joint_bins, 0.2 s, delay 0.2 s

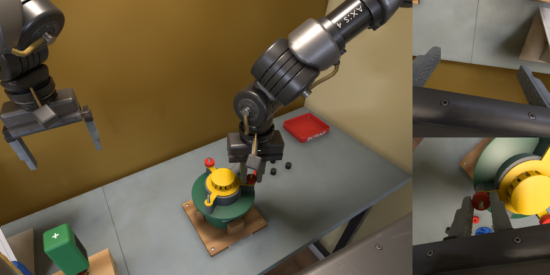R joints 137 -2 -123 115 -40 30 -131, 410 -15 960, 0 0 -100, 38 93 0, 24. L joints 143 29 -136 89 -77 44 136, 532 343 1087, 0 0 -100, 0 100 0, 110. Torso joints 625. Camera 70 231 1432, 71 -29 -65, -41 -91 -4

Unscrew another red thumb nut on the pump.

128 128 128 128 128 128 125 1 128 128 128 128 128 128 128 255 128
